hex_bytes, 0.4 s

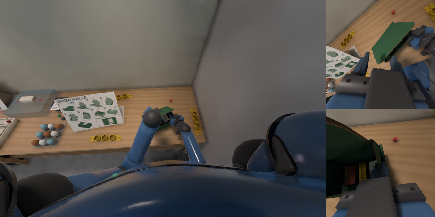R 69 793 428, -32 55 77, 93 6 35, 6. L -58 585 324, -6 83 56, 76 40 -51, 62. Base. Camera 902, 0 85 53, 100 0 0

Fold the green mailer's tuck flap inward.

800800800800800800F5DA467EE9C4726728B6256F800800800
